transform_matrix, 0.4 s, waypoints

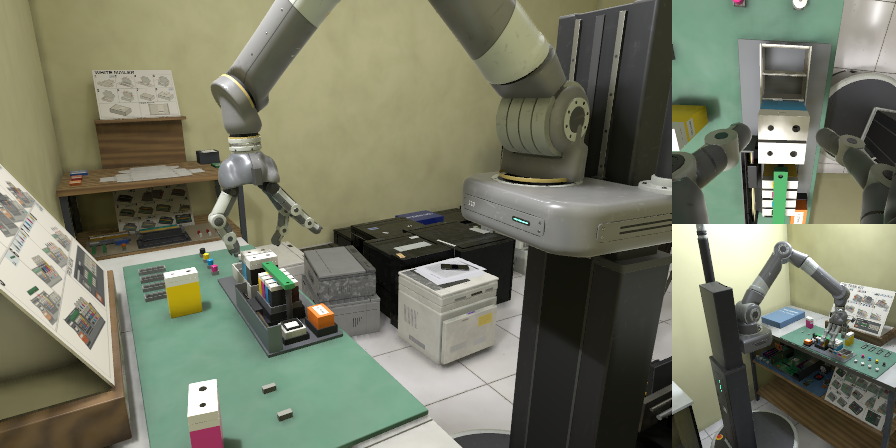R 528 -232 120, -2 -1 -100, -99 -13 2, 64, tips 0 -45 175, 30 121 160, 0 43 178, -30 120 161. Camera 650 628 394, -31 -91 -28, -94 33 -3
matrix: 0.133 -0.991 -0.024 0.528 -0.991 -0.133 -0.008 -0.232 0.005 0.025 -1.000 0.120; gripper: 0.064; thumb: 0.000 -0.045 0.175; index: 0.030 0.121 0.160; middle: 0.000 0.043 0.178; ring: -0.030 0.120 0.161

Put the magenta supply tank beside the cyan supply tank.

matrix: 0.341 -0.940 -0.022 0.548 -0.940 -0.341 -0.010 -0.166 0.002 0.024 -1.000 0.155; gripper: 0.065; index: 0.030 0.126 0.157; ring: -0.030 0.123 0.158
